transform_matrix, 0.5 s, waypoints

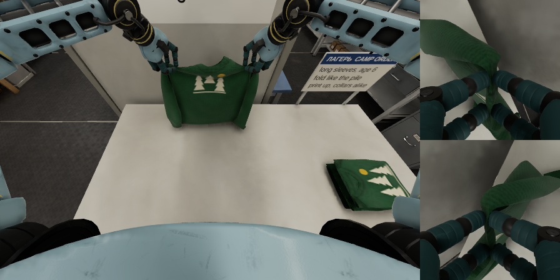R 619 -145 363, 49 22 -84, -74 -40 -54, 0, tips 19 -11 129, 19 5 128, -19 8 129, -19 -8 130. L 615 141 362, 49 -21 -85, 75 -39 53, 0, tips 19 10 129, 19 -6 128, -19 -7 129, -19 9 129. Base. Head 0 57. Camera 125 0 637, 54 0 -84, 0 -100 0
right matrix: 0.458 -0.741 0.491 0.619 -0.888 -0.402 0.222 -0.145 0.033 -0.537 -0.843 0.363; gripper: 0.000; thumb: 0.019 -0.011 0.129; index: 0.019 0.005 0.128; middle: -0.019 0.008 0.129; ring: -0.019 -0.008 0.130
left matrix: 0.440 0.750 0.493 0.615 0.897 -0.391 -0.207 0.141 0.038 0.533 -0.845 0.362; gripper: 0.000; thumb: 0.019 0.010 0.129; index: 0.019 -0.006 0.128; middle: -0.019 -0.007 0.129; ring: -0.019 0.009 0.129
base: 0.000 0.000 0.000
head: 0.000 1.000

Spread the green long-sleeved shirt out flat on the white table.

right matrix: 0.456 -0.750 0.479 0.545 -0.890 -0.404 0.214 -0.146 0.033 -0.523 -0.852 0.291; thumb: 0.019 0.010 0.118; index: 0.019 -0.022 0.109; middle: -0.019 -0.022 0.109; ring: -0.019 0.022 0.108
left matrix: 0.436 0.760 0.482 0.541 0.899 -0.390 -0.198 0.141 0.038 0.520 -0.853 0.290; thumb: 0.019 -0.010 0.118; index: 0.019 0.023 0.108; middle: -0.019 0.022 0.109; ring: -0.019 -0.021 0.109
